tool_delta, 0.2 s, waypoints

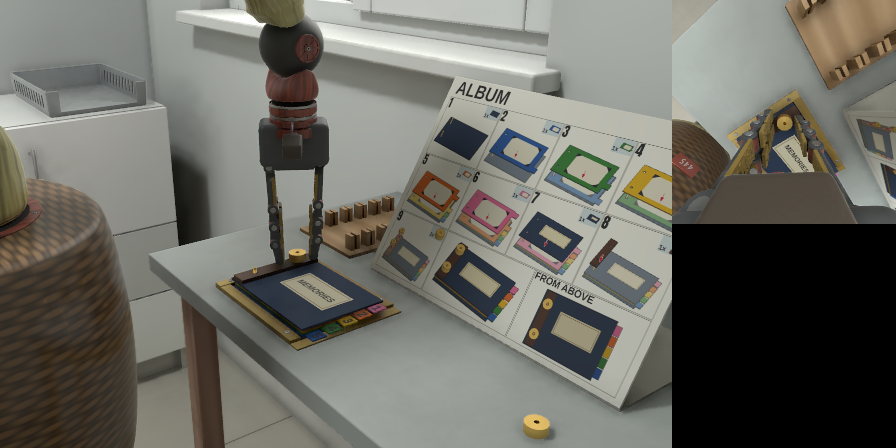R -57 407 956, 0 100 0, 100 0 8, 34. Base. Camera 452, 0 37 93, 100 0 0

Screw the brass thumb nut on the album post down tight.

R500501501500500446500 B500500500
